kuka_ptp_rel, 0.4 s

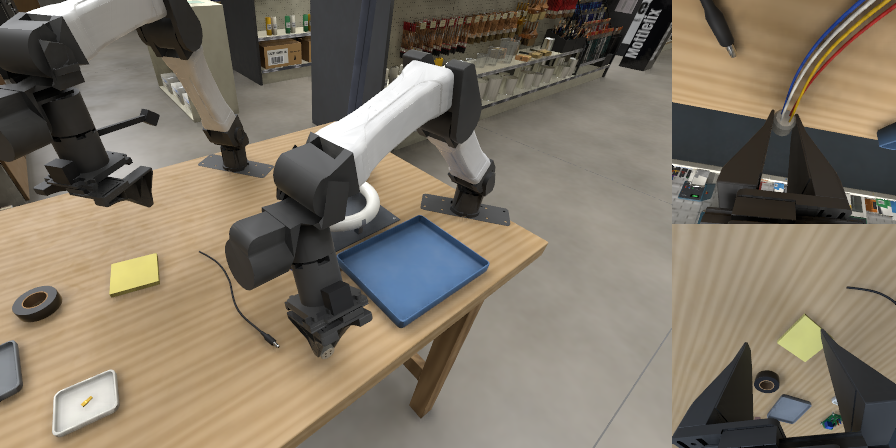R joints 1 24 76 80 90 -3, 396 -297 117, 0 -1 -100, -6 100 -1, 75. L joints 29 47 59 66 119 78, 512 102 29, 34 36 -87, -78 63 -4, 21. Camera 764 186 469, -75 -21 -63, -29 96 3

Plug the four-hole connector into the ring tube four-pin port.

L: PTP_REL {A1 6.30, A2 -2.99, A3 -9.53, A4 1.13, A5 -2.16, A6 -14.68}
L: GRIP(17.3)
